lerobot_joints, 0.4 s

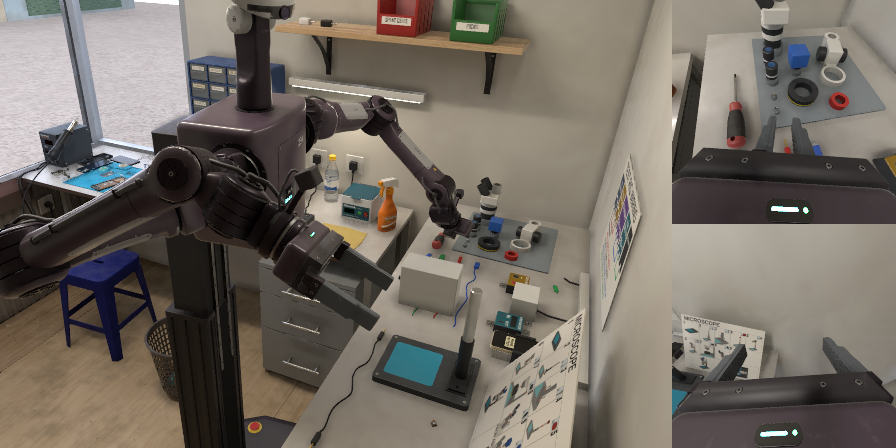R joints 102 128 -63 140 -57 3 -79, 399 -439 527, 90 -6 -42, 2 -98 20, 110. L joints 78 65 -121 77 -36 -46 -15, 503 620 94, 32 71 -63, 91 -42 -1, 22. Torso joints 829. Base. Camera 484 -969 904, -22 86 -46, 96 27 3
{"right_j1.pos": 102.1, "right_j2.pos": 128.4, "right_j3.pos": -62.7, "right_j4.pos": 140.2, "right_j5.pos": -57.2, "right_j6.pos": 2.5, "right_j7.pos": -79.3, "right_grip.pos": 100, "left_j1.pos": 78.0, "left_j2.pos": 65.5, "left_j3.pos": -121.4, "left_j4.pos": 76.7, "left_j5.pos": -35.8, "left_j6.pos": -45.9, "left_j7.pos": -15.4, "left_grip.pos": 20, "t1.pos": 829.1, "forward.pos": 0.0, "left.pos": 0.0, "turn_left.pos": 0.0}

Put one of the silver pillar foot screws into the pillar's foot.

{"right_j1.pos": 102.2, "right_j2.pos": 128.5, "right_j3.pos": -62.7, "right_j4.pos": 140.3, "right_j5.pos": -57.2, "right_j6.pos": 2.6, "right_j7.pos": -79.4, "right_grip.pos": 100, "left_j1.pos": 71.9, "left_j2.pos": 59.8, "left_j3.pos": -119.6, "left_j4.pos": 63.3, "left_j5.pos": -34.6, "left_j6.pos": -41.2, "left_j7.pos": -12.8, "left_grip.pos": 20, "t1.pos": 829.2, "forward.pos": 0.0, "left.pos": -0.1, "turn_left.pos": 0.0}
